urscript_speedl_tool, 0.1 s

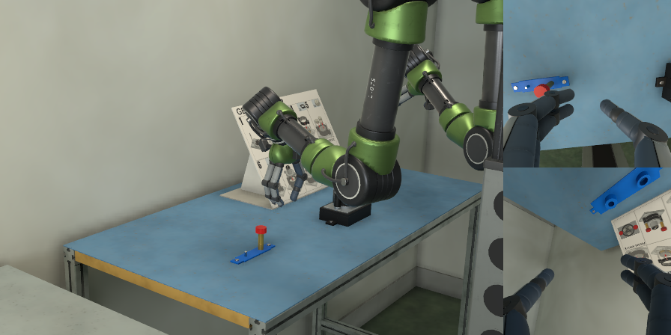R 460 383 2045, -13 68 72, -97 7 -24, 89, tips 0 -54 145, 12 53 147, -12 53 147. L 89 533 1644, 1 100 0, 77 -1 64, 34, tips 0 26 146, 12 -25 146, -12 -25 147. Base. Camera 646, 0 27 96, 100 -1 0

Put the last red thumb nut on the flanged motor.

speedl(in_tool([0.000, 0.000, 0.000, 0.00, 0.00, 0.00]), a=5) # right
rq_move(73) # right
set_thumb([0.000, 0.000, 0.000]) # right
set_index([0.000, 0.000, 0.000]) # right
set_middle([0.000, 0.000, 0.000]) # right
speedl(in_tool([-0.006, -0.177, 0.038, 0.00, 0.00, -0.42]), a=5) # left
rq_move(186) # left
set_thumb([0.000, 0.000, 0.000]) # left
set_index([0.000, 0.000, 0.000]) # left
set_middle([0.000, 0.000, 0.000]) # left
set_base([0.000, 0.000, 0.00])
